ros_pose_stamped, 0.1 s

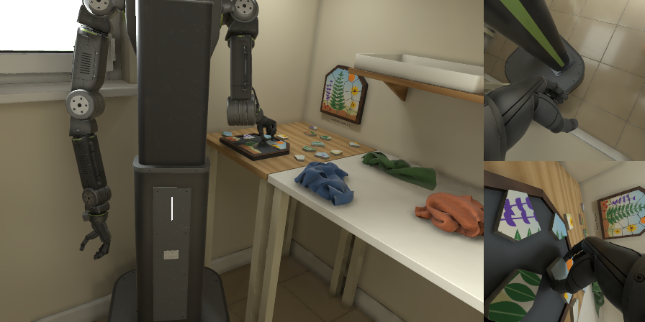R 243 -399 828, -36 -31 -88, 66 -76 0, 27, tips 13 12 105, 13 65 105, 5 38 53, -9 35 47, -18 35 42. L -64 266 530, -8 60 -80, 6 80 60, 40, tips 13 -13 104, 18 -66 105, 3 -66 106, -10 -66 102, -23 -68 92. Base. Camera -1234 24 1335, 91 -19 -37, -18 -98 8
right_pose: {position: {x: 0.2431, y: -0.3991, z: 0.8281}, orientation: {x: 0.909, y: 0.339, z: -0.228, w: 0.084}}
right_gripper: {position: 0.0267}
right_thumb: {thumb_x: 0.0129, thumb_y: 0.0123, thumb_z: 0.1047}
right_index: {index_x: 0.0126, index_y: 0.0651, index_z: 0.1055}
right_middle: {middle_x: 0.0052, middle_y: 0.0382, middle_z: 0.0525}
right_ring: {ring_x: -0.0087, ring_y: 0.0354, ring_z: 0.0467}
right_little: {little_x: -0.0183, little_y: 0.0349, little_z: 0.0425}
left_pose: {position: {x: -0.0642, y: 0.2661, z: 0.5298}, orientation: {x: -0.016, y: -0.947, z: -0.316, w: 0.049}}
left_gripper: {position: 0.0403}
left_thumb: {thumb_x: 0.0127, thumb_y: -0.0129, thumb_z: 0.1044}
left_index: {index_x: 0.0176, index_y: -0.0655, index_z: 0.1052}
left_middle: {middle_x: 0.0034, middle_y: -0.0659, middle_z: 0.1058}
left_ring: {ring_x: -0.0104, ring_y: -0.0660, ring_z: 0.1022}
left_little: {little_x: -0.0229, little_y: -0.0681, little_z: 0.0918}
base: {forward: 0.0000, left: 0.0000, turn_left: 0.000}

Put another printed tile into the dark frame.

right_pose: {position: {x: 0.2430, y: -0.3991, z: 0.8249}, orientation: {x: 0.909, y: 0.340, z: -0.227, w: 0.084}}
right_gripper: {position: 0.0117}
right_thumb: {thumb_x: 0.0129, thumb_y: 0.0193, thumb_z: 0.1037}
right_index: {index_x: 0.0136, index_y: 0.0581, index_z: 0.1045}
right_middle: {middle_x: 0.0052, middle_y: 0.0377, middle_z: 0.0529}
right_ring: {ring_x: -0.0087, ring_y: 0.0364, ring_z: 0.0467}
right_little: {little_x: -0.0179, little_y: 0.0344, little_z: 0.0429}
left_gripper: {position: 0.0402}
left_thumb: {thumb_x: 0.0128, thumb_y: -0.0132, thumb_z: 0.1040}
left_ring: {ring_x: -0.0104, ring_y: -0.0659, ring_z: 0.1022}
left_little: {little_x: -0.0226, little_y: -0.0673, little_z: 0.0921}
